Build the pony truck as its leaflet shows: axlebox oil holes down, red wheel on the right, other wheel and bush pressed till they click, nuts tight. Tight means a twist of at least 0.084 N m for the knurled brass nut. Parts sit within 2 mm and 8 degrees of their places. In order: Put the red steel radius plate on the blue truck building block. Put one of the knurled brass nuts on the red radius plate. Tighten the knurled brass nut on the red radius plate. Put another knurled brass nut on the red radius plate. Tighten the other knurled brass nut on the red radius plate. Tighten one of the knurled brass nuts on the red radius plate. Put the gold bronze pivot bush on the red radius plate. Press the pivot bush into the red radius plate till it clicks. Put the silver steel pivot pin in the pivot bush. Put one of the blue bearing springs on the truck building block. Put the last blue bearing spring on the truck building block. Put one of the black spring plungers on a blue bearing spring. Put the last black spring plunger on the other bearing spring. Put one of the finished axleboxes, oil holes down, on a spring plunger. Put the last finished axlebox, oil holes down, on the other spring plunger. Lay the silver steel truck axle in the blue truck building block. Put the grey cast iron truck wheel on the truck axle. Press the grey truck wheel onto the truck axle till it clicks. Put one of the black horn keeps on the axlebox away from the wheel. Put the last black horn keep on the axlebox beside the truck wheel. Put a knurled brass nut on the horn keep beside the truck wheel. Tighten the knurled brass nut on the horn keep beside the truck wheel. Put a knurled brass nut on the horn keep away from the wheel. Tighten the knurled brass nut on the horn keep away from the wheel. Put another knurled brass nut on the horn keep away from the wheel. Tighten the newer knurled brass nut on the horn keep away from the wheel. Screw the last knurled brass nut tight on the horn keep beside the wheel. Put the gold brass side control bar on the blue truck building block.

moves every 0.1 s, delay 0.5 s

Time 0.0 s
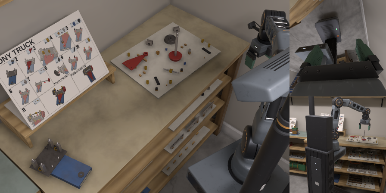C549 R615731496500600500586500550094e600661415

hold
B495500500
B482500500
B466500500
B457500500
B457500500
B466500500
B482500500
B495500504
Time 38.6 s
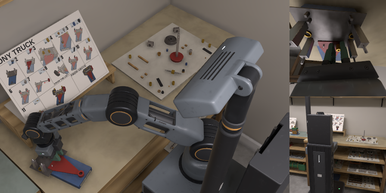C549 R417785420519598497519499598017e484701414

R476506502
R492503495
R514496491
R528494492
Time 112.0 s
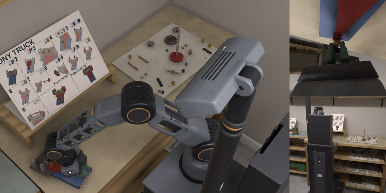C549 R445782402535594502494500600017e496685404

R500506500
R500507500
R500509500
hold
hold
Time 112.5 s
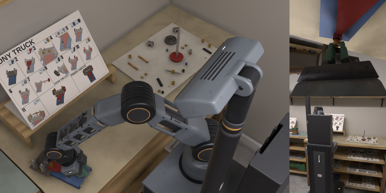C549 R445782402535594502494500600017e496685404

R501508500
R501506500
R501504500
R501501500
R501499500
R501496500
R500495500
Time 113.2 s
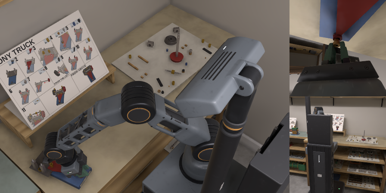C549 R445782402534594502494500600017e496685404

R499496500
hold
hold
hold
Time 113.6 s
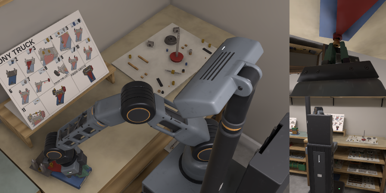C549 R445781402535594502494500600017e496685404

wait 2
R501501501
R502502501
R502504500500500501500
R501505500
R501504500
R500504500
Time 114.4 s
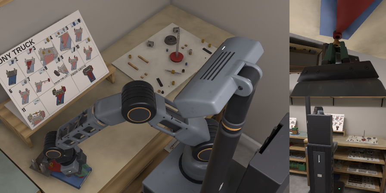C549 R445780402535594502494500600017e496684404

R500505500
R500507500
R500508500
hold
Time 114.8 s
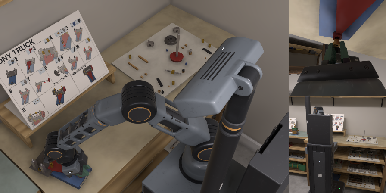C549 R446782402534594502494500600017e496684404

hold
R500507500
R500506500
R499504500
R499503500
